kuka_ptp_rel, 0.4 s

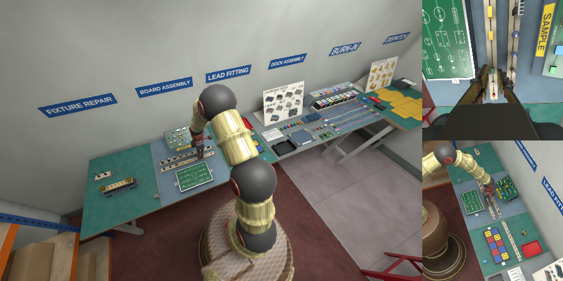R joints 1 26 32 93 0 29 -87, 580 -9 854, 0 0 -100, 100 -6 0, 22. Torso joints 257. Base. Camera 46 159 1741, 55 -26 -79, -43 -90 0

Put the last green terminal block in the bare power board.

PTP_REL {A1 -0.03, A2 1.10, A3 0.43, A4 -0.55, A5 -0.06, A6 -0.94, A7 0.08}
